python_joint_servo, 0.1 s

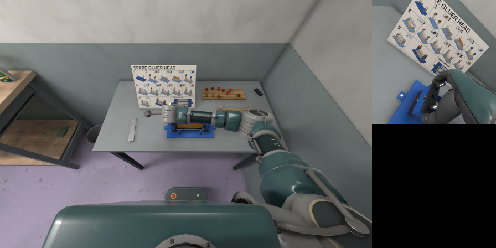R joints 57 17 -88 96 21 -80 85, 518 78 121, 0 0 -100, 100 0 0, 71, tips 14 4 125, 23 90 125, 6 90 125, -10 43 56, -22 41 51. Torso joints 830. Base. Head 0 60. Camera 120 -3 735, 50 0 -86, 0 -100 0
arm.servo_j([0.999, 0.298, -1.541, 1.682, 0.360, -1.404, 1.476])
arm.gripper.move(0.071)
arm.move_thumb(0.014, 0.004, 0.125)
arm.move_index(0.023, 0.090, 0.125)
arm.move_middle(0.006, 0.090, 0.125)
arm.move_ring(-0.010, 0.043, 0.056)
arm.move_little(-0.022, 0.041, 0.051)
torso.move(0.830)
base.move(0.000, 0.000, 0.000)
head.move(-0.001, 1.040)

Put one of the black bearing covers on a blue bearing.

arm.servo_j([0.997, 0.298, -1.543, 1.681, 0.361, -1.401, 1.474])
arm.gripper.move(0.073)
arm.move_thumb(0.015, 0.003, 0.125)
arm.move_index(0.023, 0.092, 0.125)
arm.move_middle(0.006, 0.092, 0.125)
arm.move_little(-0.021, 0.041, 0.051)
